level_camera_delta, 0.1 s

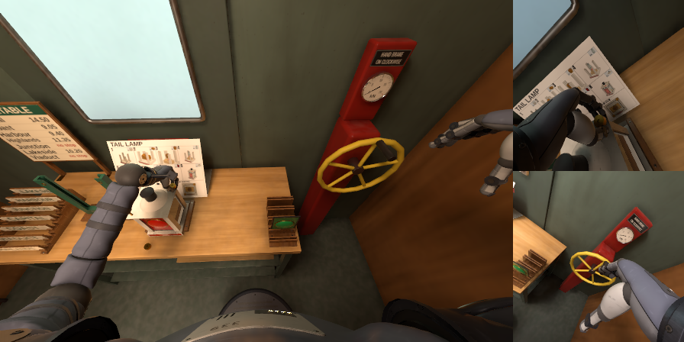R 387 238 221, 0 100 0, -5 0 100, 96, tips 15 -12 123, 21 106 124, 4 106 125, -13 107 122, -28 104 102. L -345 575 410, 1 100 0, 4 0 -100, 21, tips 17 -28 124, 24 -63 125, 6 -65 125, -10 -40 66, -21 -39 59. Base. Camera 770, 0 76 65, 100 0 0

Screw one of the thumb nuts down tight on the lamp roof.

R500500500t500500500i500500500 L500501500500501500498t498500500i500505500m500501500r500500500l500500500 B500500500
